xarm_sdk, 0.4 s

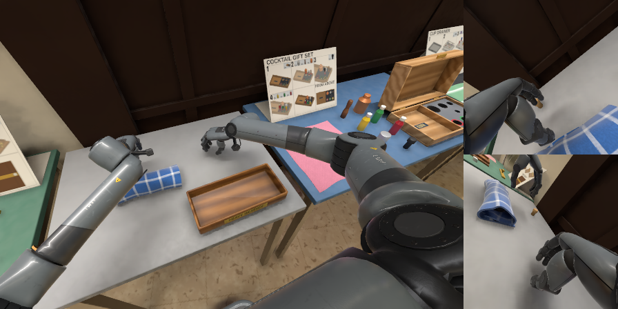R 684 -193 39, 14 14 -98, 68 70 20, 31, tips 17 23 124, 26 70 124, 6 70 124, -15 70 121. L 700 85 107, 20 -2 -98, -98 7 -20, 64, tips 17 -7 124, 27 -87 125, 6 -88 125, -16 -87 121. Base. Camera 122 -32 646, 61 -27 -74, -41 -91 0
right.set_servo_cartesian([684.2, -192.5, 38.8, 168.4, 0.2, 135.6])
right.set_gripper_position(273)
right.move_thumb(16.7, 23.1, 123.5)
right.move_index(25.7, 70.4, 124.3)
right.move_middle(5.6, 70.4, 124.4)
right.move_ring(-14.6, 69.9, 121.0)
left.set_servo_cartesian([699.6, 85.2, 107.4, -168.3, -0.3, -94.2])
left.set_gripper_position(565)
left.move_thumb(16.6, -6.8, 123.5)
left.move_index(27.2, -86.8, 124.9)
left.move_middle(5.6, -87.5, 124.9)
left.move_ring(-16.2, -86.9, 120.9)
base.move(0.0, 0.0, 0.0)

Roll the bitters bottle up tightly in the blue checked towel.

right.set_servo_cartesian([684.3, -192.7, 38.6, 168.4, 0.2, 135.6])
right.set_gripper_position(276)
right.move_thumb(16.5, 22.3, 123.5)
right.move_index(26.0, 71.1, 123.9)
right.move_middle(5.6, 70.2, 124.2)
right.move_ring(-15.1, 70.0, 121.0)
left.set_servo_cartesian([676.2, 86.7, 101.7, -174.8, -0.3, -94.7])
left.set_gripper_position(563)
left.move_thumb(16.7, -6.9, 123.8)
left.move_index(27.3, -86.6, 124.9)
left.move_middle(5.6, -87.9, 124.9)
left.move_ring(-16.2, -87.3, 120.8)
